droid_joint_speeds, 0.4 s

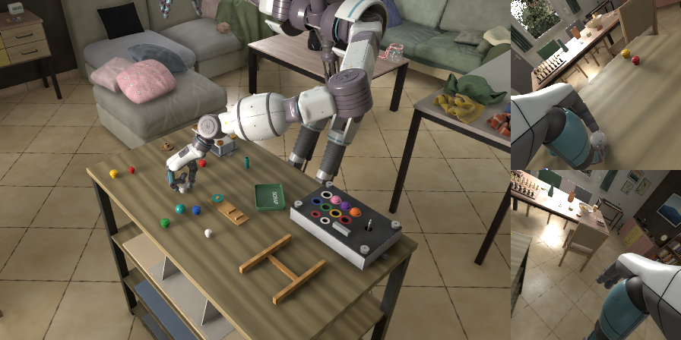R joints 115 98 -62 138 -97 99 -119, 419 -459 1312, -1 0 -100, 90 -44 -1, 119, tips 21 -14 152, 30 130 154, 6 130 155. L joints 105 38 -108 90 57 -43 54, 825 114 929, 1 0 -100, -96 30 -1, 12, tips 21 -36 154, 23 -83 155, 9 -54 93. Torso joints 518. Base. Camera 1390 1165 1862, -52 -61 -60, -76 65 0

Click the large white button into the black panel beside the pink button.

[0.00, 0.00, 0.00, 0.00, 0.00, 0.00, 0.00, 0.00, 0.000, 0.000, 0.000, 0.000, 0.000, 0.000, 0.000, 0.000, 0.000, 0.09, 0.03, -0.03, 0.07, 0.07, -0.03, -0.01, 1.00, 0.002, -0.019, -0.007, 0.001, 0.022, -0.006, 0.000, 0.001, -0.014, 0.000, 0.000, 0.000, 0.000]
